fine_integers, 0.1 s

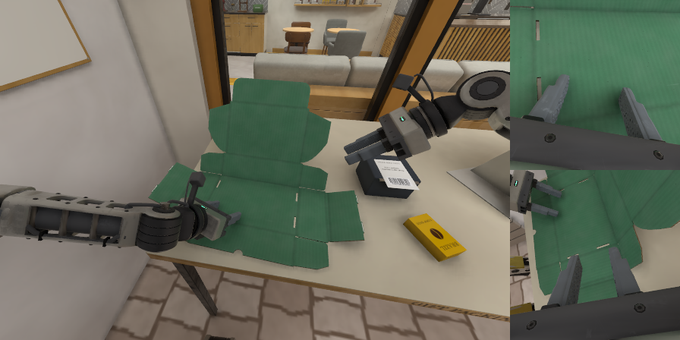R 479 -178 180, 11 72 -68, 97 -22 -9, 34. L 415 111 18, 67 -32 -67, -43 -90 0, 61. Base. Head 5 43. Camera 121 7 444, 73 6 -68, 9 -100 0
47867,-17830,17973,-19524,-14983,-7675,3387,41456,11070,1812,26425,-6045,11851,6111,0,0,0,874,7488

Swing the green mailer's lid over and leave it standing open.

44695,-16599,16056,-19922,-16650,-6635,3187,41472,11256,1091,26720,-5936,11453,6111,-1,1,4,860,7479
